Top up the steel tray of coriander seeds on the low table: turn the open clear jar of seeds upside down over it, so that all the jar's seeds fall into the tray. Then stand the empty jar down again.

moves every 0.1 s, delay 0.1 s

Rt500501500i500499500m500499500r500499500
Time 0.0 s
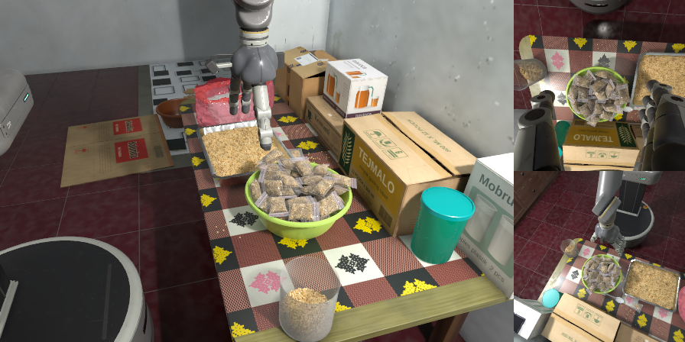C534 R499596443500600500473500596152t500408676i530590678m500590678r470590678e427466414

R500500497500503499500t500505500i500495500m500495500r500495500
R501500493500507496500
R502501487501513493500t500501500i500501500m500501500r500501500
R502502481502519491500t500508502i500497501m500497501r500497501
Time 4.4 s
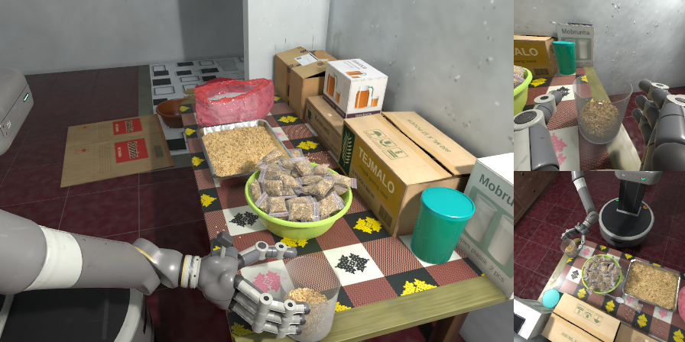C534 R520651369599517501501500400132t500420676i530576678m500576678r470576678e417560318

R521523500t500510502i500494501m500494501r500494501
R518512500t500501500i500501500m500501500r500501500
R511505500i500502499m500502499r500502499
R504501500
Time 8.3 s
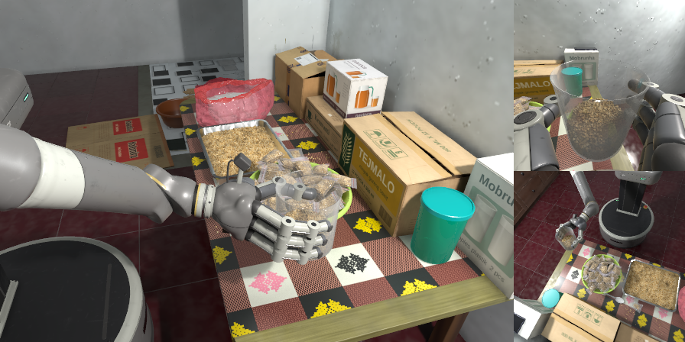C534 R524611380599517501501501400100t500435676i530557678m500558678r470560678e419533316

R494486535499496499500t500523500i500487500m500486500r500486500
R492484547500495500500e516497512
R491485559500494499500
R489488566499492499500
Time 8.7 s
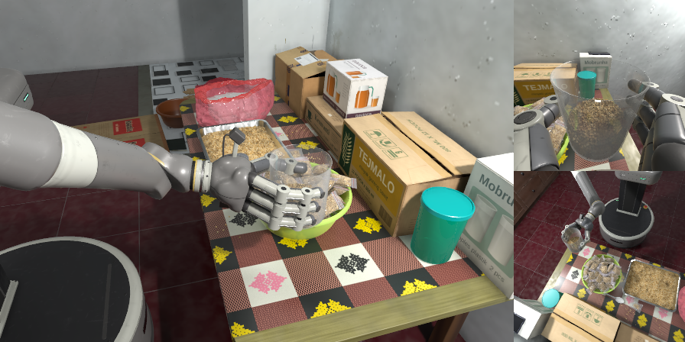C534 R520604404598516510510499401100t500435676i530557678m500558678r470560678e426533321

R488491569499491499500
R488494569499491498500
R489497570498491498500
R488499569497490498500e530515537
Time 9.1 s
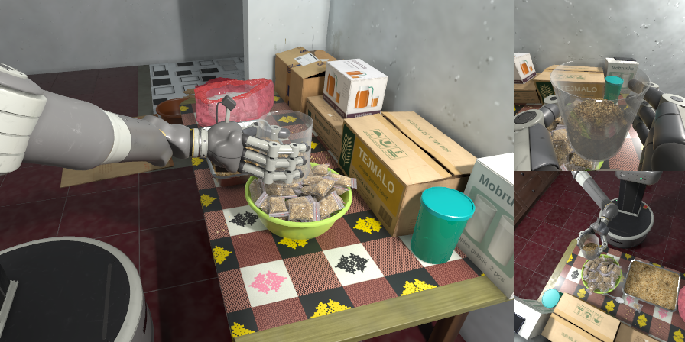C534 R515602435596514523523496403100t500435676i530557678m500558678r470560678e438540333

R488500569496490498500e530511541
R488500569495490497500e529509545
R488501570493490496500
R489503569491490495500
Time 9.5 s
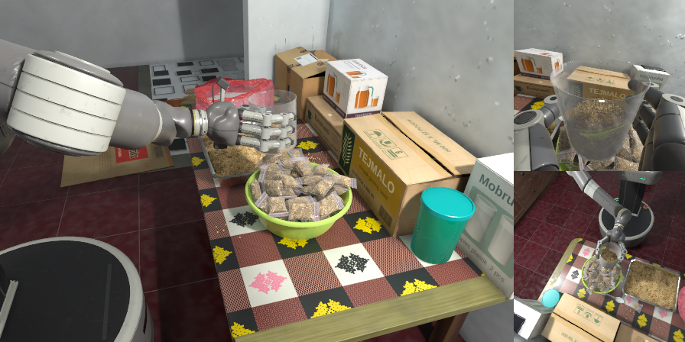C534 R511602462593512534535487407100t500435676i530557678m500558678r470560678e451545353

R488507568487490494500
R488512567483490491500
R489521564477491487500
R490529557472492484500
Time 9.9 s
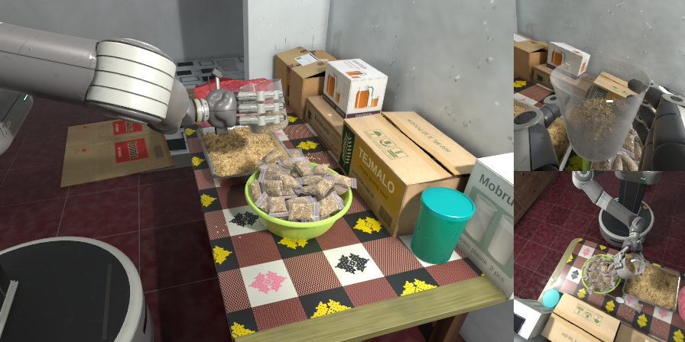C534 R505610496589509545543452423100t500435676i530557678m500558678r470560678e460548381

R492533545468493482500
R494532532466495481500
R495527521468496482500
R496521514470497483500
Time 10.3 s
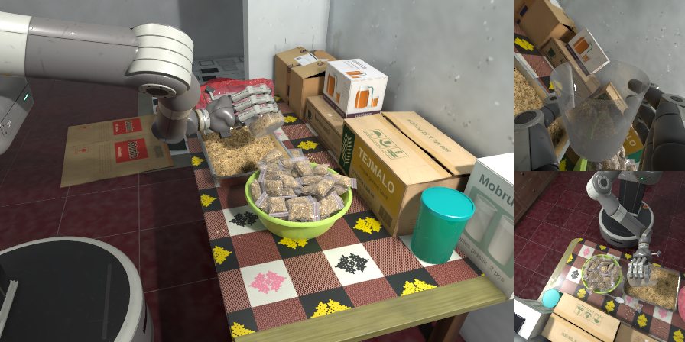C534 R502623509588506548527412461100t500435676i530557678m500558678r470559678e460549407

R497515509472498484500
R497511507475499486500
R498508506476499487500
R498506506477499487500
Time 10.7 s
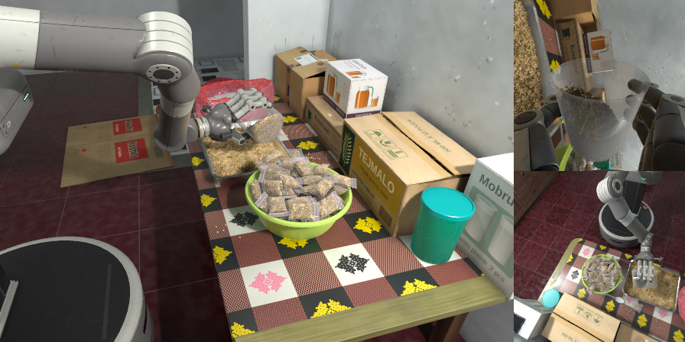C534 R501628513588504548505400499100t500435676i530557678m500558678r470559678e458547420

R497505506477499487500
R496504506477499487500
R496502506477500487500
R496502506477500487500
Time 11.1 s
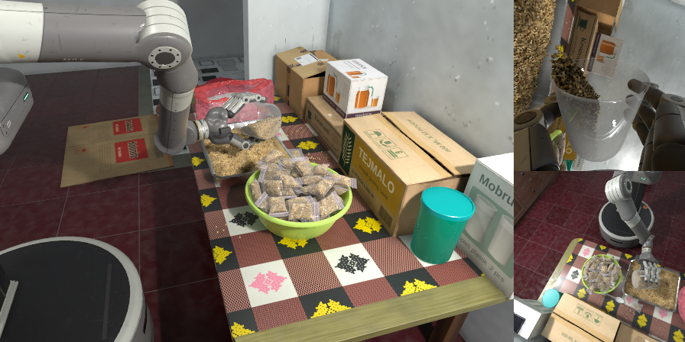C534 R500629515588503548485407534100t500435676i530557678m500558678r470559678e455544430

R496502507476500487500
R496500508476500487500
R495500510475500486500
R494500510473500485500
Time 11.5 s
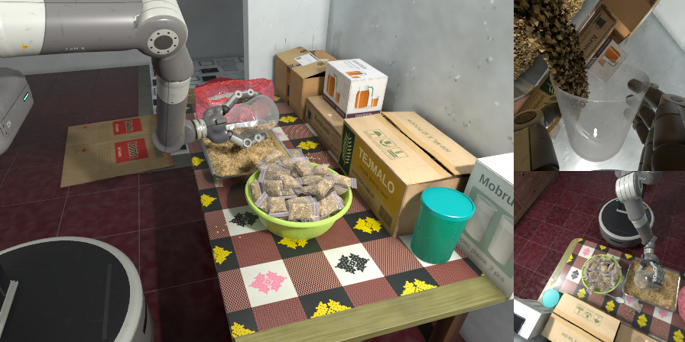C534 R498630519588502548466432565100t500435676i530557678m500558678r470560678e451541441

R493500512470500483500
R493499513468500482500
R492499513469500483500
R493499512473500485500
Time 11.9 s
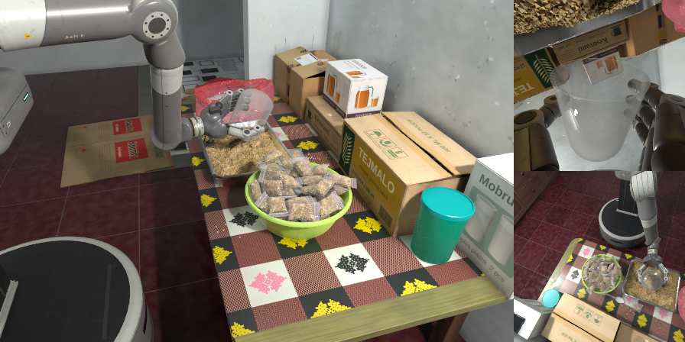C534 R495630524588501548454474585100t500435676i530557678m500558678r470560678e443538454

R495499509480501488500
R497499506486501492500
R498499503493500497500
R499499501
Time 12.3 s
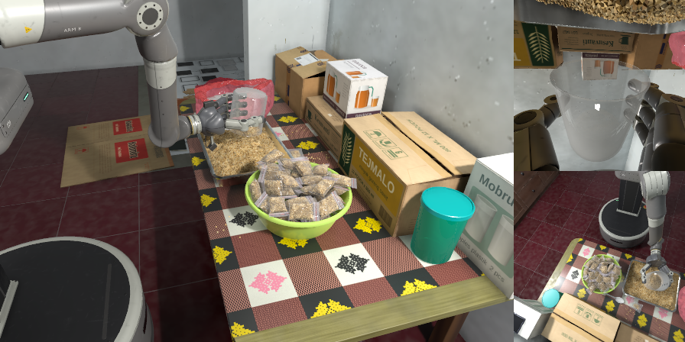C534 R493629527588500547453501588100t500435676i530557678m500558678r470560678e438537460

hold
hold
hold
hold
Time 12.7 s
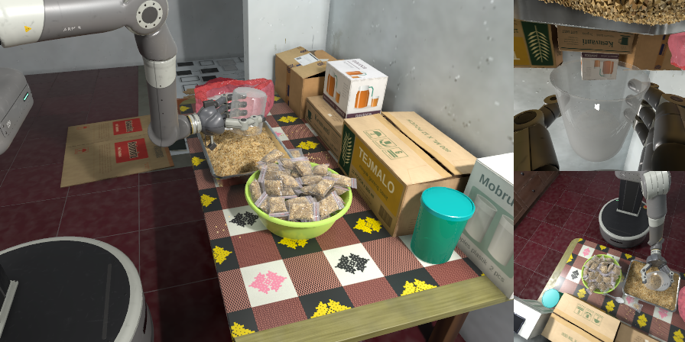C534 R493629527588500547453500588100t500435676i530557678m500558678r470560678e438537460

R501491497504501502500
R502480493509501505500
R503467485516501509500
R505459477523502513500
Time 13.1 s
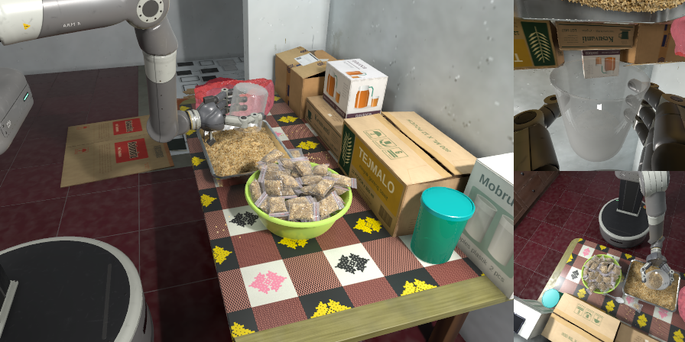C534 R494621524589501546454484588100t500435676i530557678m500558678r470560678e441529455

R508459467530504516500e525467454
R509463459536505519500
R511471453538505519500
R511479451539506519500
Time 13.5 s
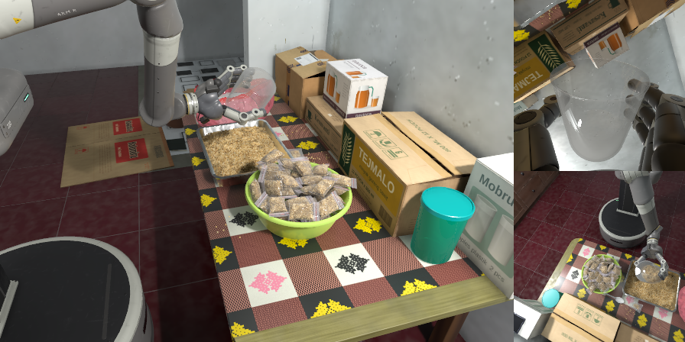C534 R498604503591505540476426563100t500435676i530557678m500558678r470560678e452516433

R512487448539506518500
R512491445539507517500e517505432
R512494443539508517500e513509427
R513496442539508516500e506510429
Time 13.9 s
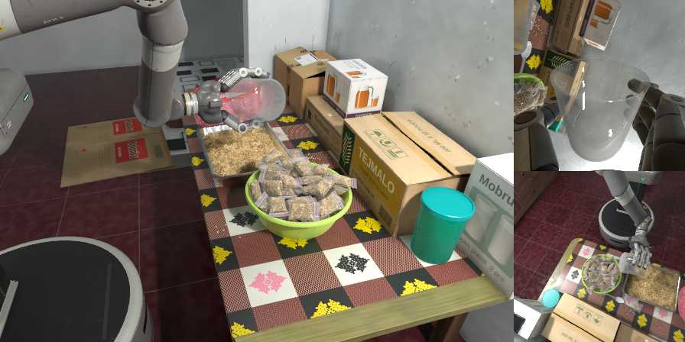C534 R503601482594508534502402517100t500435676i530557678m500558678r470560678e459516403

R514498439539508515500
R513499437539509514500
R513499436539510513500
R514500434538510512500
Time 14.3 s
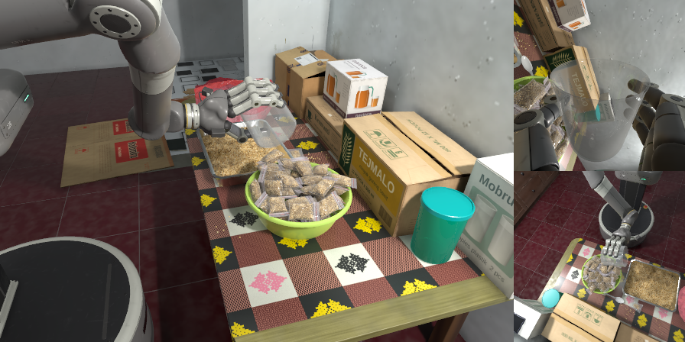C534 R509600454596511526522413457100t500435676i530557678m500558678r470560678e456520371

R514501433536510510500
R514501433534510509500
R514501434531510508500
R515501433527510507500
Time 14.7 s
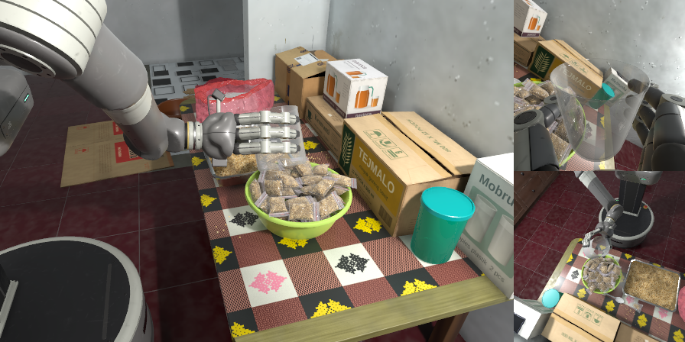C534 R515601424597514518523451416100t500435676i530557678m500558678r470560678e443521343

R514502433524510505500
R514503433521509503500
R514507434518509503500e470497471
R514513435515508502500
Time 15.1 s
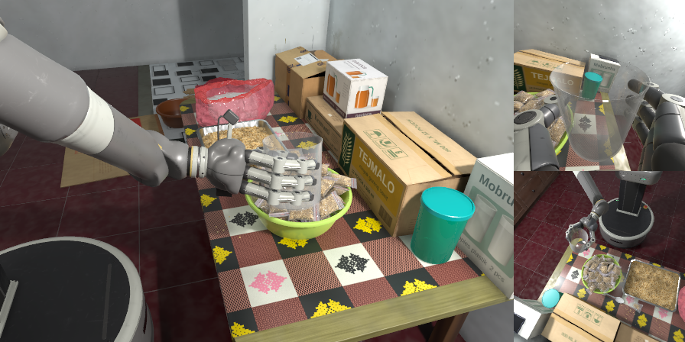C534 R521603394598516509511484402100t500435676i530557678m500558678r470560678e428519326

R512525441511507501500
R510538449508506501500
R507551464506505501500
R504562478503503501500
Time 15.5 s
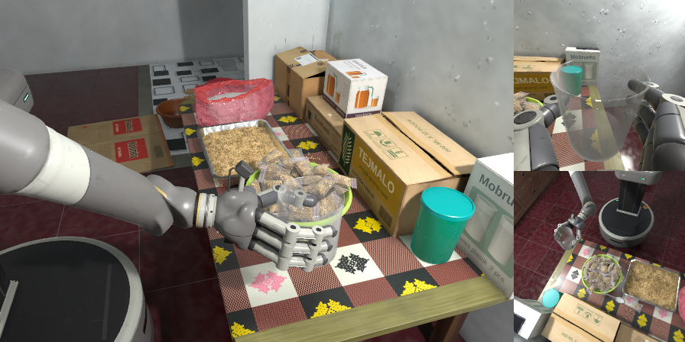C534 R526623371599517502502499400100t500435676i530557678m500558678r470560678e422531319

R502567489501502500500e508556506
R501565496
R500556499
R499545501500500501500
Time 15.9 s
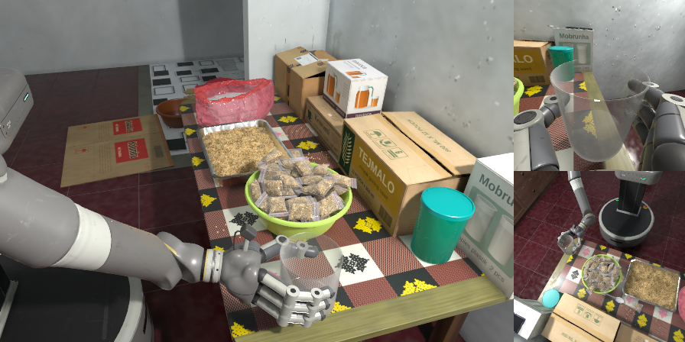C534 R527647368599516501501500400100t500435676i530557678m500558678r470560678e425554322

R499532501
R499521501
R499510501
R500502500
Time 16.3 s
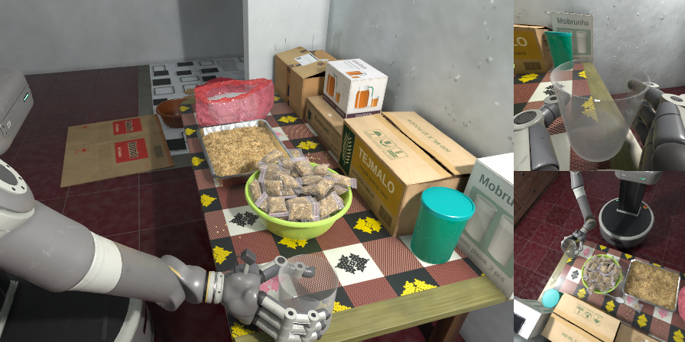C534 R527657368599517501501500400100t500435676i530557678m500558678r470560678e425562325

hold
hold
Rt500511501i500493500m500493500r500493500
R500501500501501501500t500499500i500500501m500499500r500499500
Rt500499500i500501500m500501500r500501500
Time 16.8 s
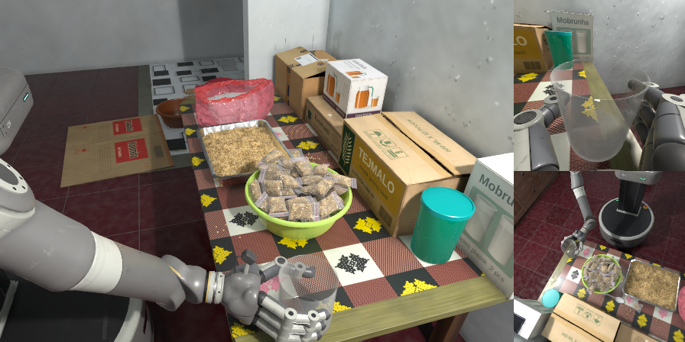C534 R527657368598518501501500400102t500434675i530558678m500559678r470560678e425562325

R499501500t500498500i500503500m500503500r500503500
R498501500500500500500t500497500i500504500m500504500r500504500
R497500500t500493500i500510500m500509500r500508500
R493497500t500487500i500517500m500516500r500515500
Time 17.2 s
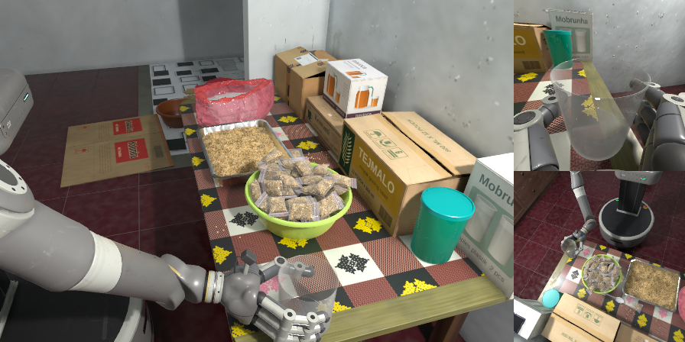C534 R526657368598518500500500400111t500430675i530563679m500564678r470565678e425562324

R486494500t500481500i500517500m500516500r500516500
R476488500t500483501i500521499m500521500r500514501
R469480500i500515499r500508501e485484484
R467470500r500508500e483476482
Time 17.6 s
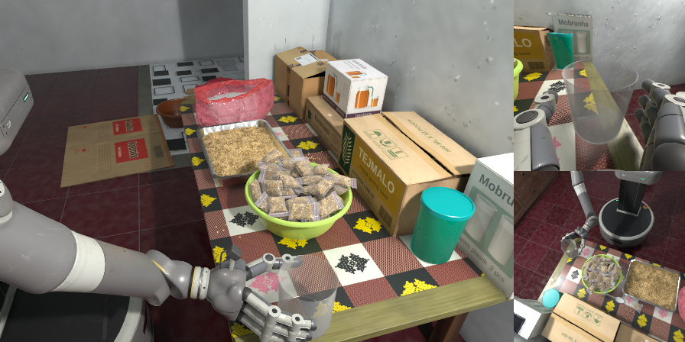C534 R514650368598518500500500400152t500410676i530590678m500591678r470585679e420558319

R467462500t500497500r500506499e480472481
R470457500e480466482
R474455500e481464485
R479457500e484465489
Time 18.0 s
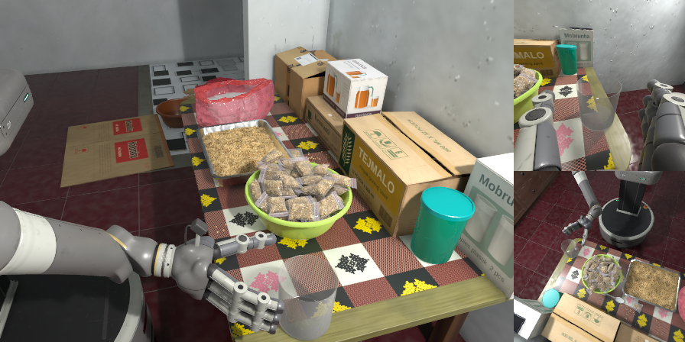C534 R502634368598519500500500400152t500407676i530591678m500591678r470590678e411543312

R483461500
R489469500
R493479501
R497490500
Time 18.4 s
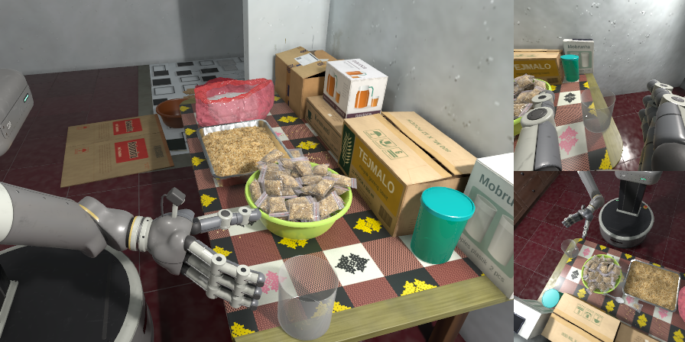C534 R496620368598518500500500400152t500407676i530591678m500591678r470590678e406532309

R500497500
hold
hold
hold
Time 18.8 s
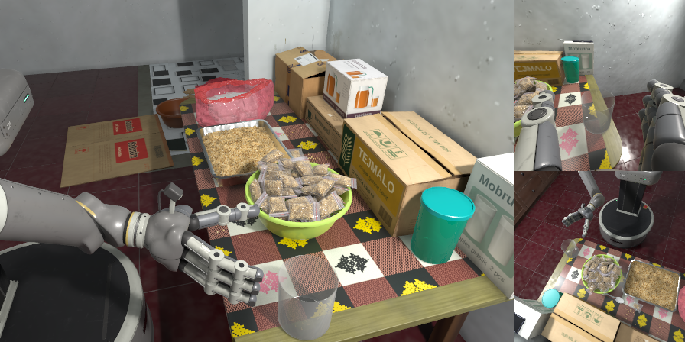C534 R497619368598518500500500400152t500407676i530591678m500591678r470590678e406531309

hold
hold
hold
hold
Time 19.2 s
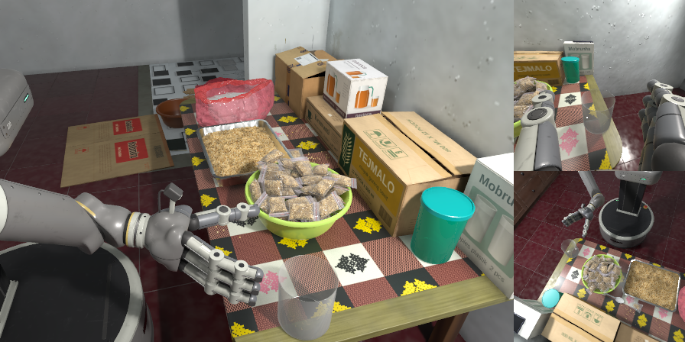C534 R497619368598518500500500400152t500407676i530591678m500591678r470590678e406531309

hold
hold
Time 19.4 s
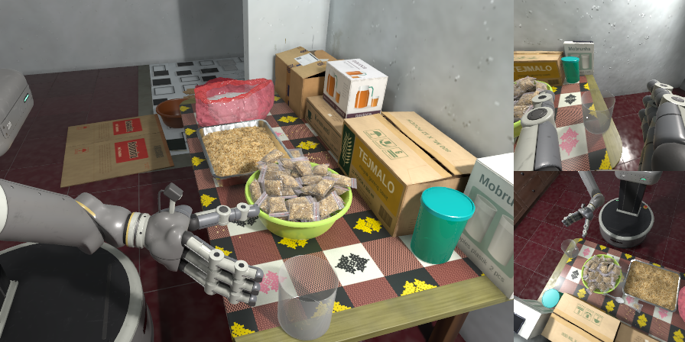C534 R497619368598518500500500400152t500407676i530591678m500591678r470590678e406531309

hold
hold
hold
hold
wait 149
done
